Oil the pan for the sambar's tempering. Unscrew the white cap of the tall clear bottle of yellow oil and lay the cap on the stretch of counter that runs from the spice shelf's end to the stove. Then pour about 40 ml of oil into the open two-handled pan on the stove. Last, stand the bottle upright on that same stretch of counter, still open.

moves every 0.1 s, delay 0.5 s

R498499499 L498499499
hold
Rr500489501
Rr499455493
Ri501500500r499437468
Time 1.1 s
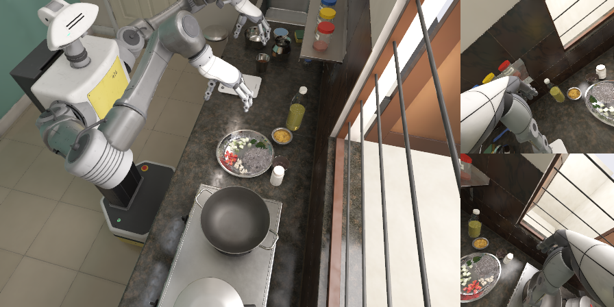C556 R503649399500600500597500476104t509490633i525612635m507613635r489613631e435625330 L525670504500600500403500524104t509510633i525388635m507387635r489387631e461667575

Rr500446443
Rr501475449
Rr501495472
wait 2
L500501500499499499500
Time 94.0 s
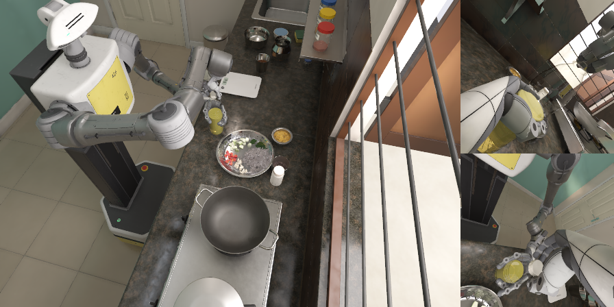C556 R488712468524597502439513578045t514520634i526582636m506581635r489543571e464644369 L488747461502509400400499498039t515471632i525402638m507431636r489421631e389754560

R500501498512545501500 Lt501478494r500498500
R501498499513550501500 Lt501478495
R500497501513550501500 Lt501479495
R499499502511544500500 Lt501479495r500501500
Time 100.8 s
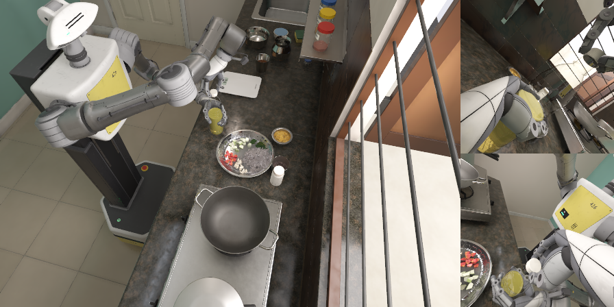C556 R487708469500600500414500449021t516532633i526572636m507567635r489547560e464649413 L488747461502510400400499498039t515472632i525403638m507431636r488418631e389754559

R498499498t501523492i496481494 Lt502478494
R497497492500502500500t501523492e499492495 Lt502478494r500502500
R494495484500505500500t501523492e499483485 Lt502478494r500505499
R490494472500510500500t501525491i496480493m500494498e502481468 Lt502478495
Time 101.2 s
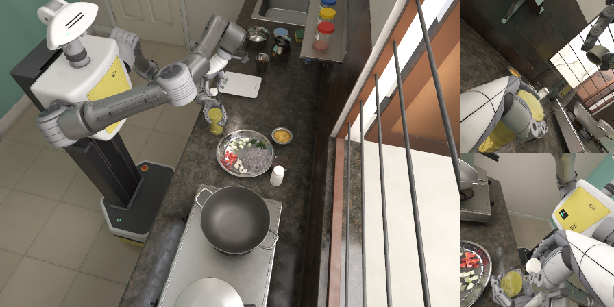C556 R487707469500600500414500449021t516532634i527571636m506567635r489547560e463649413 L488747461502509400400499498038t515471632i525403638m507431636r488421631e389754560

R487495461500513500500t501528489i496478492m500492497e504485452 Lt502478495r500498500
R485499452500515500500t502531487i496477491m500491496e503488441 Lt502478494r500496501
R483503448500517501500t502532487i496476491m500490496e500493436 Lt502478494
R482506446500518501500t502532487e498500434 Lt502478494r500502500
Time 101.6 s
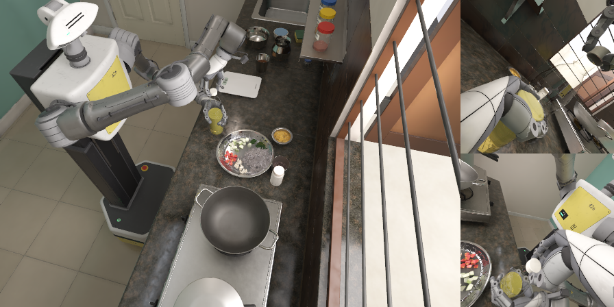C556 R487706468500600500414500450021t516532634i526572636m507567635r489547560e463647411 L488747461502509400400499498038t515471632i525403638m507431636r488417631e389754559

R482507446500518501500t502531487e493502433 Lt502478495r500504499
R482510447500518501500t502530488i496477491m500492496e489502437 Lt502478495r500503500
R483515449500518501500t501528489i496478492m500493497e485503440 Lt502478494r500497500
R485524454500519501500t501526490e485508447 Lt502478494
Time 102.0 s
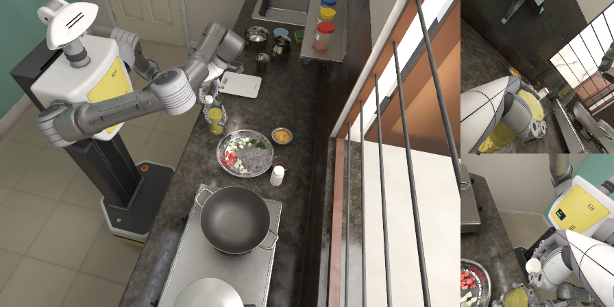C556 R483705454501600500406501465020t516533633i526572636m507567635r489547560e464640393 L488747461502509400400499498038t515471632i525403638m507431636r488418631e389754559

R487533461500519501500t501526491e486513454 Lt502478494
R490542470500519501500t501526491i496479493m500494498e490519464 Lt502478495r500504500
R492548479500517501500t501526491e494523473 Lt502478495
R495552489500515500500t501526491e499527483 Lt502478494
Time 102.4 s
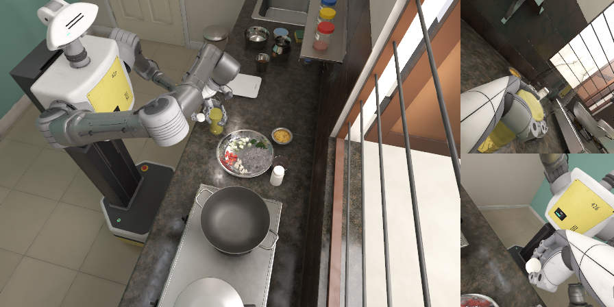C556 R476708432501600500401501490020t516533633i527572636m507566635r489547560e461638365 L488747461502510400400499498039t515472632i525403638m507431636r488421631e389754560

R497553495500514500500t501525491e503530491 Lt502478494r500496500
R499554498500513500500t501524491e504533494 Lt502478494
R499554499500513499500t501524491e504533496 Lt502478495
R499551500501511499500t501526491e503532497 Lt502478495r500503500
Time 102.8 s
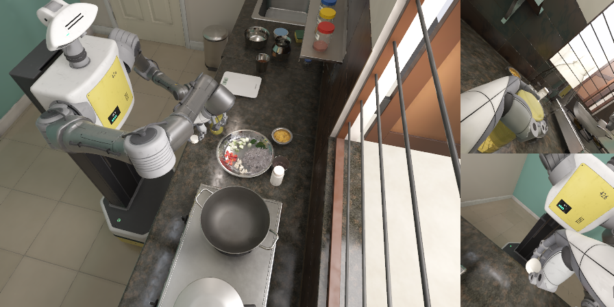C556 R470722416501600500401501517021t516532634i527571636m506566635r489547560e455643345 L488746461502510400400499498038t515471632i525403638m507431636r488418631e389754560

R499546500501508499500t501527490i496478492m501493497e504530501 Lt502478494r500505500
R499538500t501528489e503525502 Lt503478494
R499530500t501527490e503519504 Lt502478494r500497500
R499520500t501527490e501515502 Lt502478495
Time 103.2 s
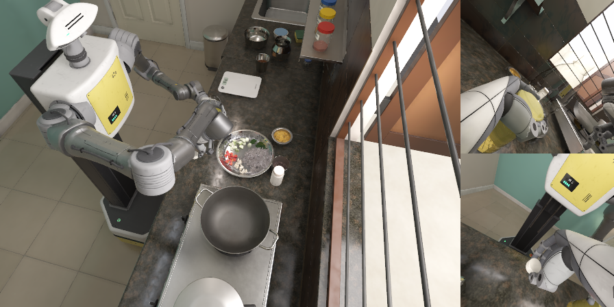C556 R469748412499600499408500540021t516532634i527572636m506567635r489547560e456659340 L488747461502510400400499498038t515471632i525403638m507431636r488417631e389754560

R499513500500500499500t501527490e501512501 Lt502478495
R500506499t501525491i496479492m500495498e501505501 Lt502478494r500502500
Rt500518494i496482494m500497499 Lt503478494r500505500
R499500499t500520494 Lt503478494
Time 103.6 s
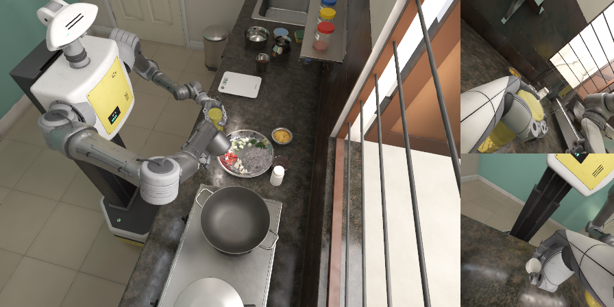C556 R469764412499600499412500548021t516532634i527572636m507567635r489547560e458668341 L488747461502510400400499498038t515471632i525403638m507431636r488421631e389754560

Rt501524492i496480493m500494498 Lt502478495r500497500
Rt501522493i497483494m500495498 Lt502478495
Rt500509498i499493499m500498500 Lt502478494
Rt500499500i500501500m500501500 Lt503478494m499508498r500502500
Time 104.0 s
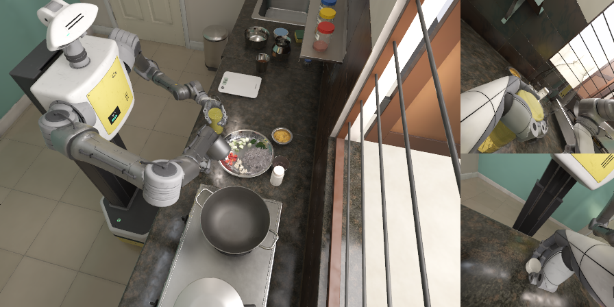C556 R469771413500600499412500548021t516532634i527571636m507567635r489547560e458672342 L488747461502510400400499498038t515471632i525403638m507431636r488417631e389754560

Lt503478494r500505500
Ri500501500m500502500 Lt502478495
Rt500500499i500502500 Lt502479495r500497500
Rt500499499i500504500m500503500 Lt503478494m499509497
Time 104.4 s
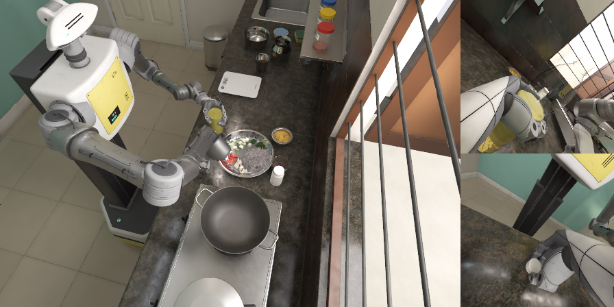C556 R469771412500600499412500548021t516532634i527571636m507567635r489547560e458672342 L488747461502509400400499498039t515472632i525403638m507431636r488418631e389754560

Rt499495500i500508500m500508500r500499503 Lt503478494
Rt498490500i499512500m500511500r500498506 Lt503478494r500503500
Ri499514499m500511500r500497507 Lt502478495r500505500
Rt499494500i498512499m500507500r500498507 Lt502479495
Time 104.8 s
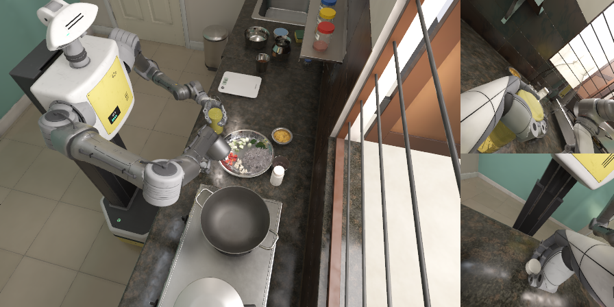C556 R469771412500600499412500548025t515529634i527572636m507568635r489547560e458672342 L488746461502509400400499498039t515471632i525403638m507431636r488421631e389754560

Ri499505499r500499505 Lt502478494r500497500
Ri500497501m500503501 Lt502478494m500508498
Ri501494501r500500502 Lt502478494
Lt502478495r500502500
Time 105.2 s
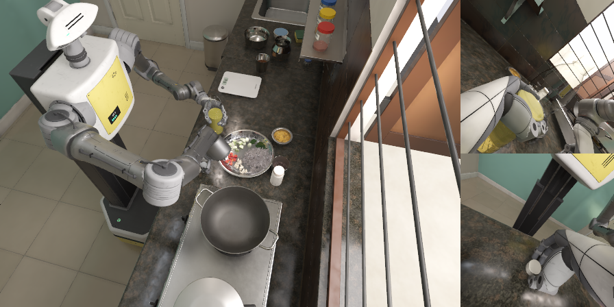C556 R469771412500600499412500548037t514524634i526578635m507576635r489545563e458672342 L488746461502509400400500498038t515471632i525402638m506431636r488417631e389754560

Lt502479495r500505499
Rm500502500 L499501500t502478494r500504500
L499495500t502478494i499507501r500497500
R499499500 L499486500t502478494m499509497
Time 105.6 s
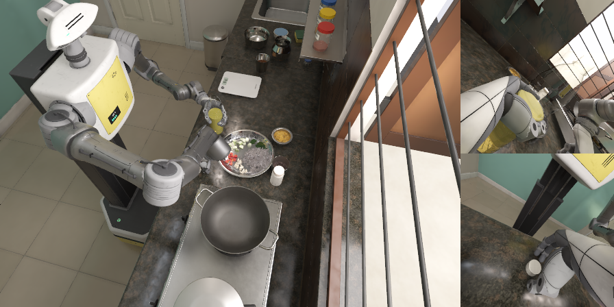C556 R469771412500600499412500548050t513518634i525588635m507582635r489543570e458672342 L488746461502509400400500498038t515471632i525402638m506431636r488418631e389754560

R499492500 L499470499t502478495
R499483499 L499459498t502478495r500503500
R498470497m500499500 L500451492501501499500t502478494m500508498r500505500e522505494
R496461494 L503449485502502499500t502478494e548488515
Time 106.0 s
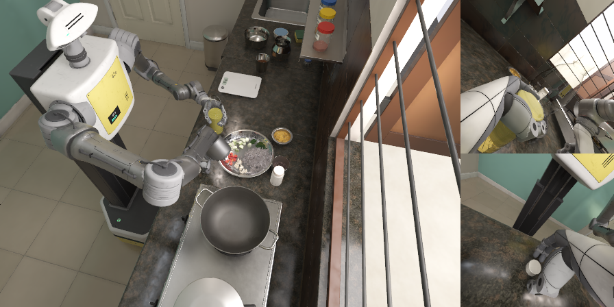C556 R469771412500600500412500548048t513518634i526583635m507582635r489543571e458672342 L488746461502510400400499498038t515471632i525402638m507431636r488421631e389754560

R492458483 L507451476504504499500t502478494r500497500e573472528
R488462470 L510456469505505499500t502478494e585466524
R484469459 L512460463505505499500t502478495e585471505
R481475453 L512462459505506498500t502478495r500501500e580477489
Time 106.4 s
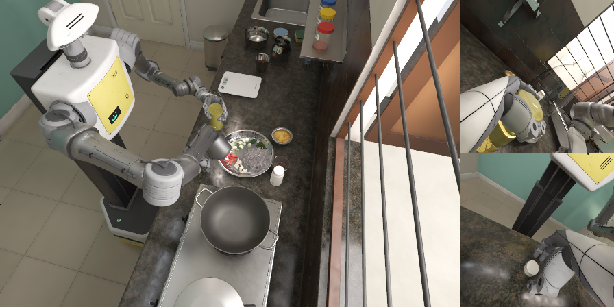C556 R470768413500600499412501548049t513518634i526583635m507584635r489543571e458670341 L488737461502509400400499498039t515472632i525402638m506431636r488418631e390755558

R479477451 L512464457506507498500t502478494r500504500e575479478
R479478451 L513465458506506498500t502478494i500508501e572475473
R480478452 L513465458507506499500t502478494r500499500
R480479452e459486472 L514467458507506499500t502478495r500496500
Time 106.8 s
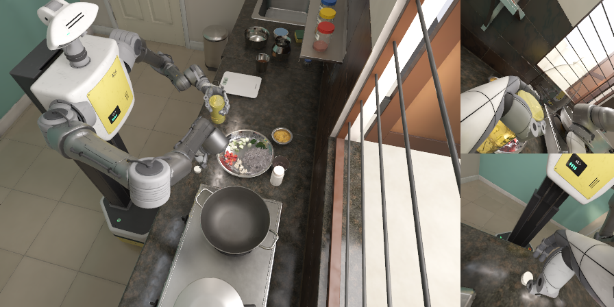C556 R467752406501600499412501548049t513518634i526583635m507583635r489543571e452658333 L491717452497513401400500503039t515471632i525402638m506431636r488418631e416747565

R480478452e458486475 L514469455508506498500t502478495
R479478452e457488477 L513472453509506497500t502478495r501500500
R480479452e458491480 L513475452511506497500t502478494r500504500
R480479452e458492483 L513480450512505497500t502477494
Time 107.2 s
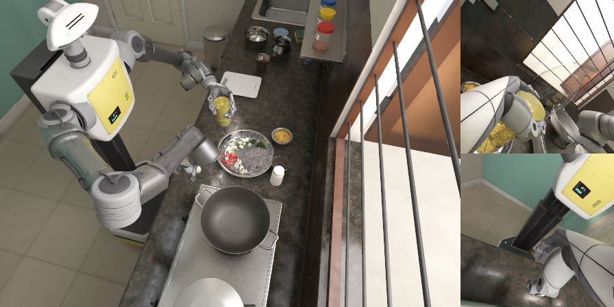C556 R459742386501600500413501548049t513518634i526583635m507583635r489543571e436650318 L496703434489520403401502511039t515471632i525402638m506431636r488421631e447738557

R481480455e460493486 L513485449514505497500t502478494r499500500
R482481459 L513489448515504496500t501478495r500496500
R486485468 L513493448516504496500t501478495
R491490478 L512498447516504496500t501478494r501499500
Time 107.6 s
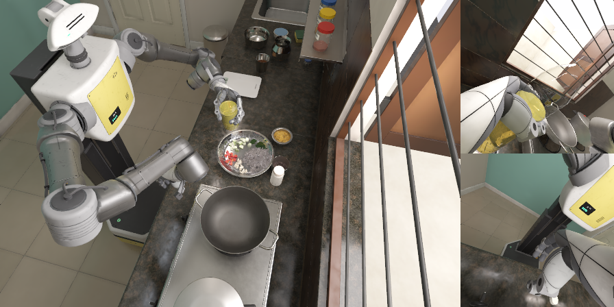C556 R452732367501600500412501548049t513518634i526583635m507583635r489543571e417644306 L502691416482530407402502520039t515472632i525402638m506431636r489417631e472724542

R495495489 L512501447517503495500t502477494r500505500
L512504448517503495500t501478494r500505500
L511506451518503495500t501478494r500501500
L510509456518503495500t501478494r500496500e500464443
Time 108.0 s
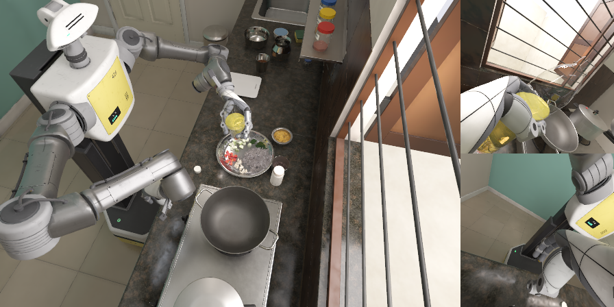C556 R444724348501600500412501548049t513518634i526583635m507583635r489543571e399641299 L508686394476548415404502528039t515472632i525402638m506431636r488419631e489706523

L508516471518502493500t501478494e497473456
L507525488518501493500t501478495e496483471
R499498502 L506531503518500493500t501478495r500504500e497490481
L505533511518500492500t501478494e498492486
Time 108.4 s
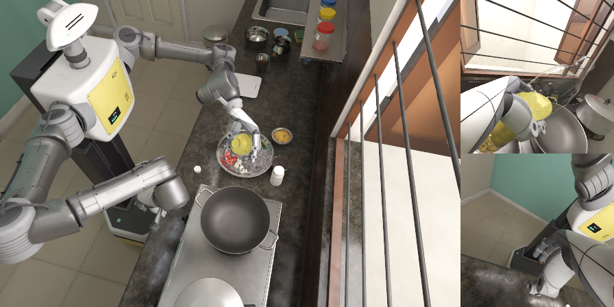C556 R442722341500600500412501548049t513518634i526583635m507583635r489543571e393640298 L514688370475569432406500534039t515471632i525402638m507431636r489421631e496686493

L503528513518500492500t501478494i500507501r500503500e498492487
Re503500501 L502522511517500493500t501478494r500496500e497492487
R498499501 L501514508514500494500t501478494m499509497e497492486
L501506506511500495500t501478494e497490488
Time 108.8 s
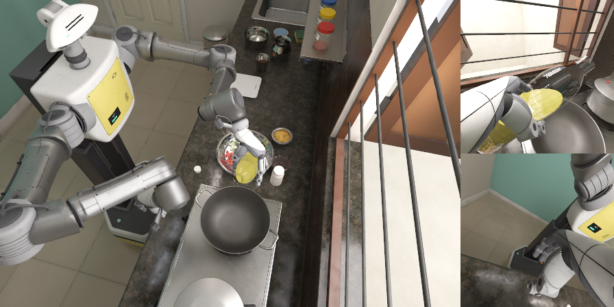C556 R442722341500600500412500548049t513518634i526583635m507583635r489543571e393641298 L518696360479584450407499536039t515471632i525402638m507431636r489417631e495678481

L500503506509500497500t501478495r500504500e497493489
L500500505507500497500t501478495i500508501e499494491
L499498504505500497500t501478494e499493493
L499499504505500498500t501478494m500508498r500497500
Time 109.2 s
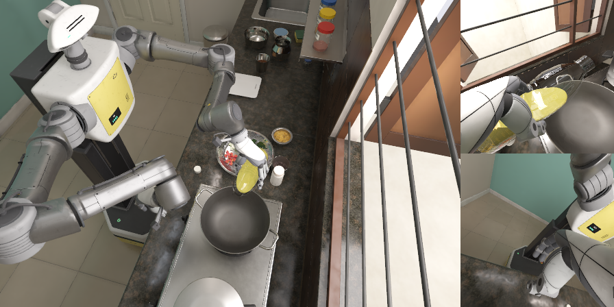C556 R442722342500600500412501548049t513518634i526583635m507583635r489543571e393641298 L520709365488595472407499536039t515471632i525402638m507431636r489420631e495675477

Lt502473492i499514500m500515495r500503500
L499498501502500499500t502474492r500504499
Lt502474492
L499497502t502473492i499510500m499516495r500504499
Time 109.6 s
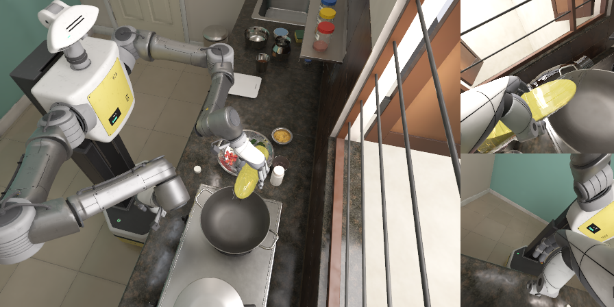C556 R442722341500600500412501548049t513518634i526583635m507583635r489543571e393641298 L521712367493598484407499536039t515472632i525402638m506431636r489420631e494672474

Lt502473492
Lt502473491i500509499
R499498502 Lt502472491m499517494
R499498503 L499497503t502471491i500508499
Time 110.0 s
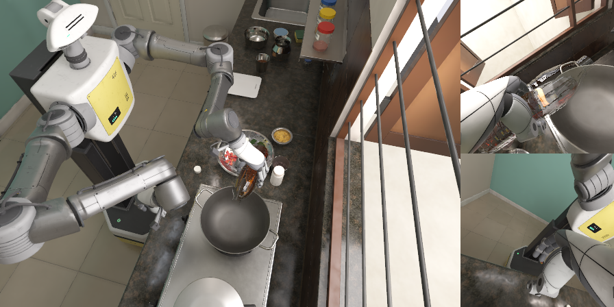C556 R442722342500600500412500548049t513518634i526583635m507583635r489543571e394640298 L521712367495599488407499536035t515471632i524408637m507431636r489422631e494671473

Lt503469491i500509499m499520494
L499497503t503469490m500521494r500503500
R499499502 L499498502500500500500t503468490
Lt503467489i500507499m500522492r500503500
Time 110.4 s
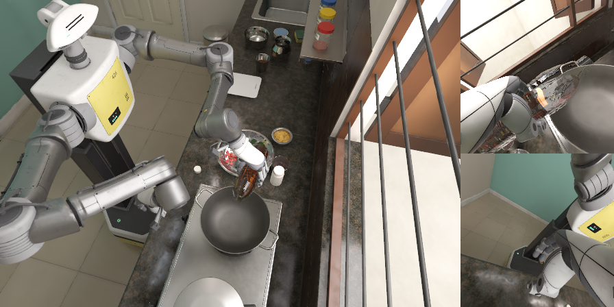C556 R442722342500600500412500548049t513518634i526583635m507583635r489543571e393640298 L521712368495599489407500536033t515471632i524411637m506432636r489423630e494671473

Lt503467489r500504499
Lt503467489m498523492
Lt503467489
Lt503467489
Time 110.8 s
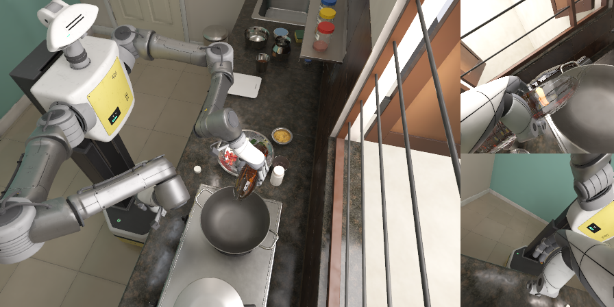C556 R442722342500600500412501548049t513518634i526583635m507583635r489543571e394640298 L521712368495599488407500536031t515471632i524416636m506432637r489423630e494671473

Lt503467489
Lt503466489
Lt503466489
Lt503466489
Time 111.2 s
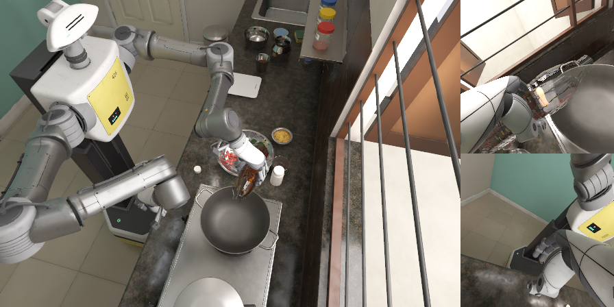C556 R442722342500600500412500548049t513518634i526583635m507583635r489543571e394640298 L521712368495599488407499536030t515471632i524419635m508432637r489423631e494671473

Lt503466489
Lt503466489
Lt503466489
Lt503466489
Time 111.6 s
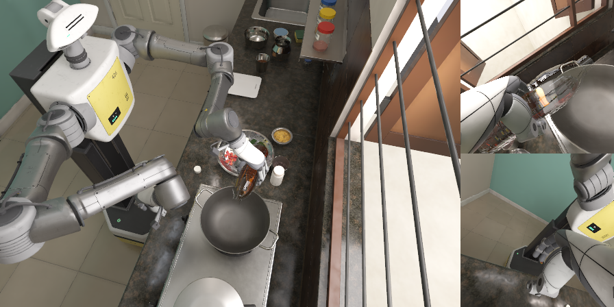C556 R442722342500600500412500548049t513518634i526583635m507583635r489543571e394640298 L521712368495599488407499536030t515471632i524419635m508432638r489424631e494671473

Lt503466489
Lt503466489
Lt503466489
L499497502501500499500t503466489
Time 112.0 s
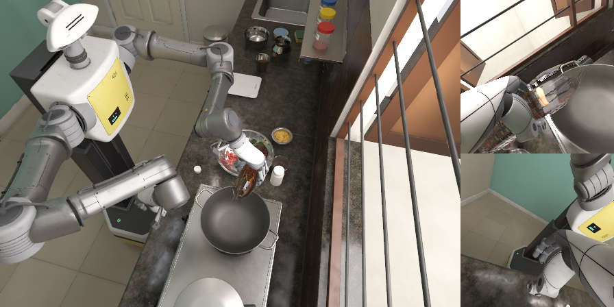C556 R442722342500600500412500548049t513518634i526583635m507583635r489543571e394640298 L521712368495599488407499536030t515471632i524419635m508432638r489424631e494671473

L499497502502500499500t503466489
L499497503503500499500t503466489
L499498503503500499500t503466489
L499498503503500498500t503466489
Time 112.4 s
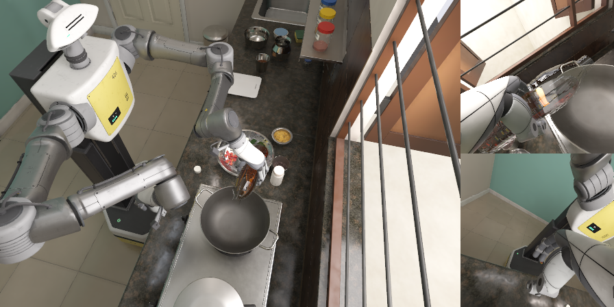C556 R442722342500600500412500548049t513518634i526583635m507583635r489543571e394640298 L521712368495599488407499536030t515471632i524419635m508432638r489424631e494671473

L499498502503500498500t503466489
L499498502503500498500t503466489
L499498503504500499500t503466489
L499497503504500499500t503466489
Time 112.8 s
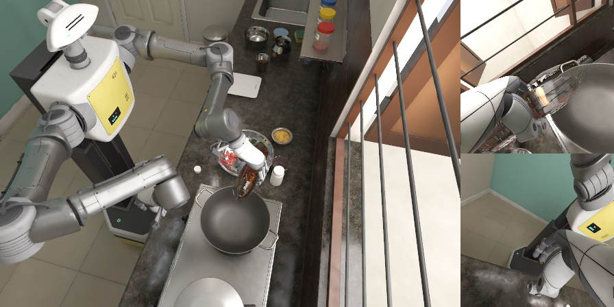C556 R442722342500600500412500548049t513518634i526583635m507583635r489543571e394640298 L522712368496599491407499536030t515471632i524419635m508432638r489424631e493670472

L499497502503500498500t503466489
L499498502502500498500t503466489
Lt503466489
L499497502501500500500t503466489
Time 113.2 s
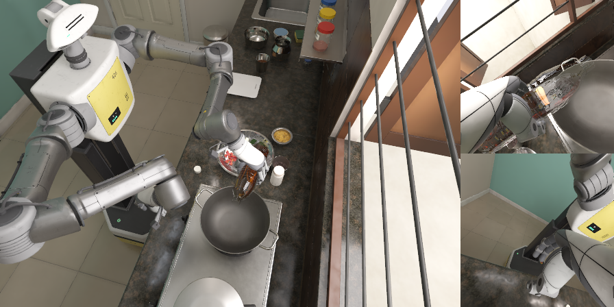C556 R442722342500600500412500548049t513518634i526583635m507583635r489543571e394640298 L522713369498600494407500536030t515471632i524419635m508432638r489424631e493669471

Lt503466489
Lt503466489
Lt503466489
Lt503466489
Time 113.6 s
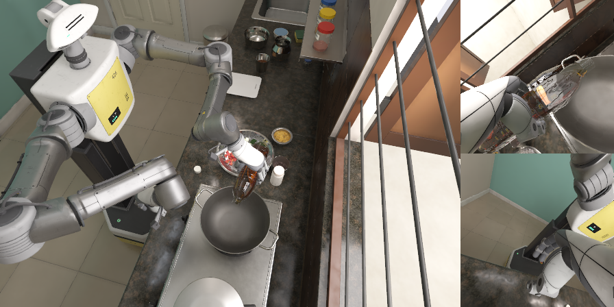C556 R442722342500600500412500548049t513518634i526583635m507583635r489543571e394640298 L522713369499600499407500536030t515471632i524419635m508432638r489424631e493668470

Lt503466489
Lt503466489
Lt503466489
Lt503466489
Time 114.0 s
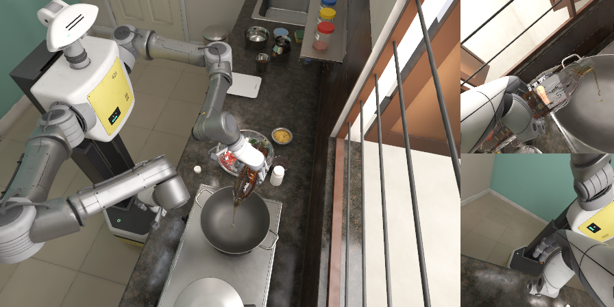C556 R442722342500600500412500548049t513518634i526583635m507583635r489543571e394640298 L522713369499600499407499536030t515471632i524419635m508432638r489424631e492668470

Lt503466489
Lt503466489
Lt503466489
Lt503466489
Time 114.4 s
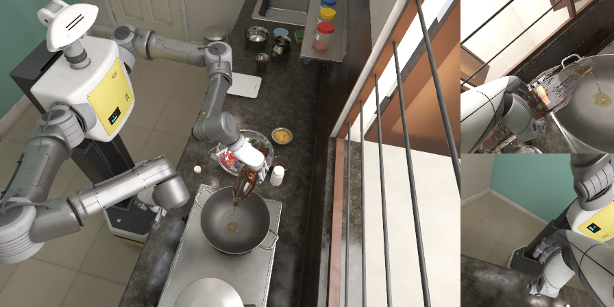C556 R442722342500600500412500548049t513518634i526583635m507583635r489543571e394640298 L522713369499600499407499536030t515471632i524419635m508432638r489424631e493668470

Lt503466489
L499498502501500499500t503466489
L499498502502500499500t503466489
Lt503466489
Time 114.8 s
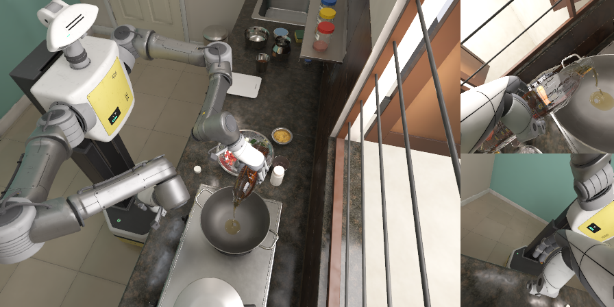C556 R442722342500600500412500548049t513518634i526583635m507583635r489543571e394640298 L522713369499600499407499536030t515471632i524419635m508432638r489424631e493668470

Lt503466489
Lt503466489
Lt503466489
Lt503466489
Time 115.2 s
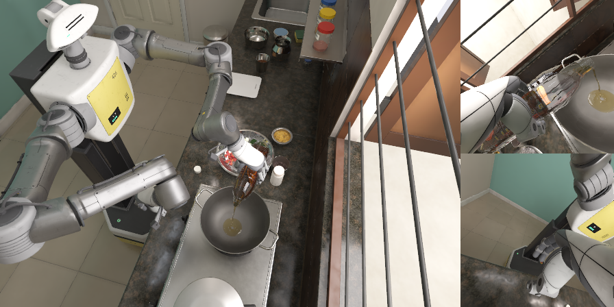C556 R442722342500600500412500548049t513518634i526583635m507583635r489543571e394640298 L522713370500600500407500536030t515471632i524419635m508432638r489424631e492668469

Lt503466489
Lt503466489
Lt503466489
Lt503466489
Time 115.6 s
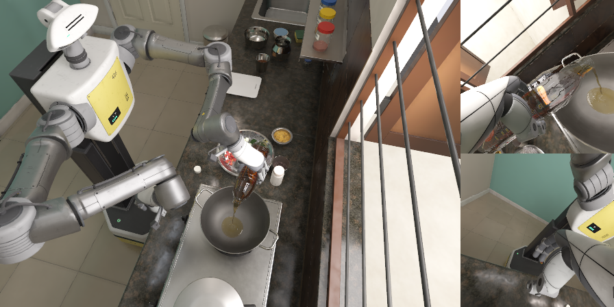C556 R442722342500600500412500548049t513518634i526583635m507583635r489543571e394640298 L522713370500600501407499536030t515471632i524419635m508432638r489424631e492668469

Lt503466489
Lt503466489
Lt503466489
Lt503466489
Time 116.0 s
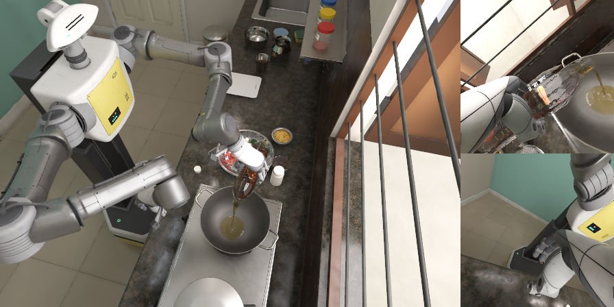C556 R442722342500600500412500548049t513518634i526583635m507583635r489543571e394640298 L522713370500600501407499536030t515471632i524419635m508432638r489424631e492668469

Lt503466489
Lt503466489
Lt503466489
Lt503466489
